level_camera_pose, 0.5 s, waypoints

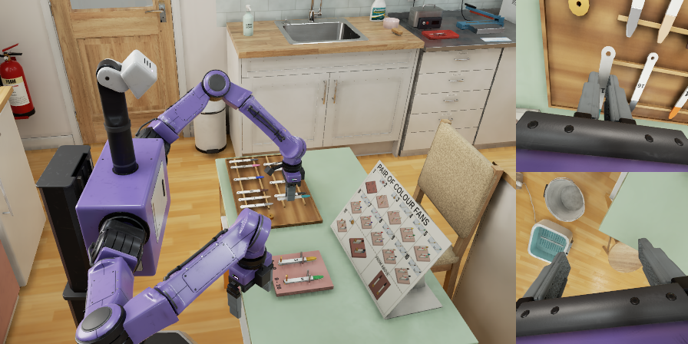R -9 858 740, 0 100 0, 66 0 75, 94. L 128 1041 1379, 0 100 0, -17 0 98, 13. Base. Camera 1910, 1 56 83, 100 -1 0
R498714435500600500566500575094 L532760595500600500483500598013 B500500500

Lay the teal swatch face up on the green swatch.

R498715435500600500566500575094 L532758544500600500483500598000
